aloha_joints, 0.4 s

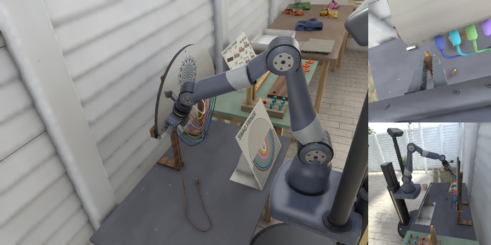R joints -14 26 84 -11 42 22, 596 104 344, 49 -1 -87, -3 -100 -1, 13. Torso joints 511. Base. Camera 28 868 1040, 45 -69 -57, -87 -48 -10
[-0.242, 0.461, 1.467, -0.189, 0.727, 0.383, 0.12, 0.511, 0.000, 0.000, 0.000]

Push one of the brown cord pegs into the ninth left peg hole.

[-0.235, 0.480, 1.451, -0.180, 0.713, 0.354, 0.00, 0.511, 0.000, 0.000, 0.000]
